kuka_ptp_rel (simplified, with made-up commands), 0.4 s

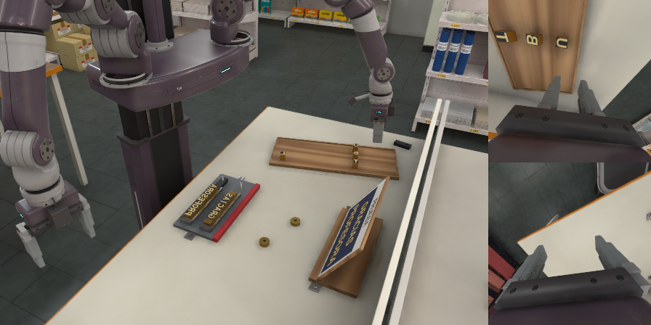R joints 55 48 6 103 0 24 -55, 294 -520 173, -1 1 -100, 0 100 1, 94. L joints 32 61 25 66 4 21 -10, 470 438 64, 11 4 -99, -42 91 -1, 36. Torso joints 887. Base. Camera 945 -686 751, -57 59 -57, 73 69 -2

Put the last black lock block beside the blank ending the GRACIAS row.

R: PTP_REL {A1 -0.01, A2 0.05, A3 -0.02, A4 -0.07, A5 0.00, A6 0.05, A7 0.01}
L: PTP_REL {A1 6.72, A2 21.71, A3 -15.39, A4 -26.40, A5 6.46, A6 18.34, A7 -25.64}
